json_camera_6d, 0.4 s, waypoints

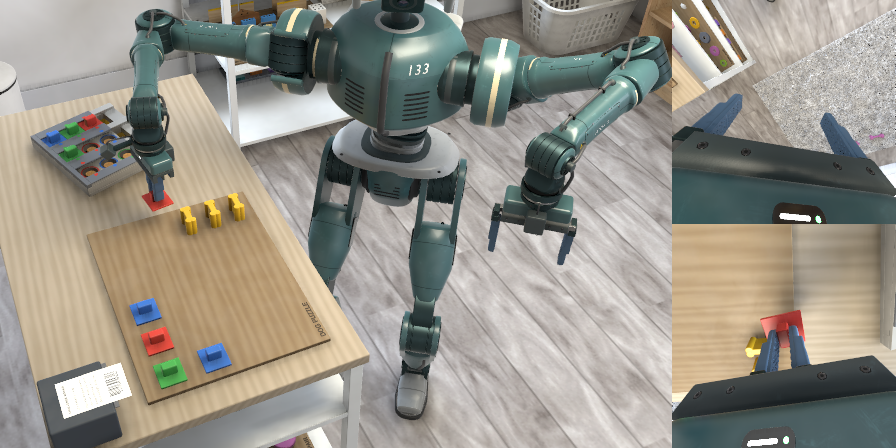R -385 -69 1766, -5 72 69, -56 -59 58, 15. L 336 46 1452, -2 74 67, 97 19 -17, 110. Base. Camera 2092, 2 -74 -67
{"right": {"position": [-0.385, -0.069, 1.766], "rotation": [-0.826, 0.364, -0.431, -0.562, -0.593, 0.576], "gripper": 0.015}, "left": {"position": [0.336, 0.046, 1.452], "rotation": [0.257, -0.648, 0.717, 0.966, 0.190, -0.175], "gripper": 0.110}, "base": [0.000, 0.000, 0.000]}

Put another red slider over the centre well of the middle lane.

{"right": {"position": [-0.441, -0.167, 1.870], "rotation": [-0.787, 0.405, -0.465, -0.614, -0.585, 0.530], "gripper": 0.010}, "left": {"position": [0.336, 0.046, 1.452], "rotation": [0.257, -0.648, 0.717, 0.966, 0.189, -0.175], "gripper": 0.110}, "base": [0.000, 0.000, 0.000]}
